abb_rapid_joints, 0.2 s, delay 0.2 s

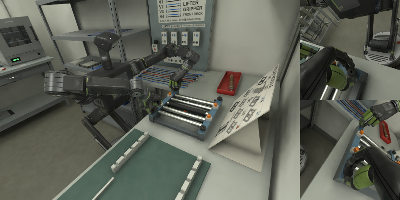R joints 137 36 -132 105 -25 47 126, 413 -80 69, -1 0 -100, 3 100 0, 18, tips 15 31 124, 24 62 125, 6 64 125, -10 43 56, -22 42 51. L joints 116 46 -107 88 144 -93 -90, 414 197 71, 0 0 -100, 65 76 0, 19, tips 15 -30 124, 24 -65 125, 6 -63 125, -10 -40 64, -21 -39 57. Torso joints 255. Base. Camera 838 -599 552, -54 66 -52, 81 58 -11
T_ROB_R: MoveAbsJ [136.9,35.8,-131.8,105.1,-25.0,47.2,125.9], vmax, fine, tool0;
T_ROB_R: g_MoveTo 17.5;
T_ROB_R: Set_thumb [14.9,30.5,124.3];
T_ROB_R: Set_index [24.3,62.5,125.1];
T_ROB_R: Set_middle [6.1,63.6,124.8];
T_ROB_R: Set_ring [-10.2,43.2,55.6];
T_ROB_R: Set_little [-21.9,42.0,50.6];
T_ROB_L: MoveAbsJ [115.6,46.3,-107.2,87.5,144.3,-93.1,-90.0], vmax, fine, tool0;
T_ROB_L: g_MoveTo 19.0;
T_ROB_L: Set_thumb [15.0,-30.0,123.7];
T_ROB_L: Set_index [23.7,-64.7,124.8];
T_ROB_L: Set_middle [6.2,-63.4,124.9];
T_ROB_L: Set_ring [-9.7,-40.0,63.5];
T_ROB_L: Set_little [-21.0,-39.1,57.2];
Set_torso [254.9];
Set_base [0.0,0.0,0.0];

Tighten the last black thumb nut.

T_ROB_R: MoveAbsJ [137.0,35.6,-131.9,105.1,-25.1,46.9,126.1], vmax, fine, tool0;
T_ROB_R: g_MoveTo 2.3;
T_ROB_R: Set_thumb [22.8,50.6,117.6];
T_ROB_R: Set_index [22.2,53.0,122.0];
T_ROB_R: Set_middle [5.8,54.9,121.0];
T_ROB_R: Set_ring [-10.5,42.7,55.9];
T_ROB_R: Set_little [-21.4,41.7,50.8];
T_ROB_L: MoveAbsJ [112.6,36.5,-104.8,81.0,140.6,-110.8,-116.6], vmax, fine, tool0;
T_ROB_L: g_MoveTo 3.8;
T_ROB_L: Set_thumb [15.8,-43.3,119.8];
T_ROB_L: Set_index [22.8,-58.9,123.4];
T_ROB_L: Set_middle [6.1,-56.4,122.1];
T_ROB_L: Set_ring [-9.6,-40.0,58.7];
T_ROB_L: Set_little [-20.3,-40.2,54.5];
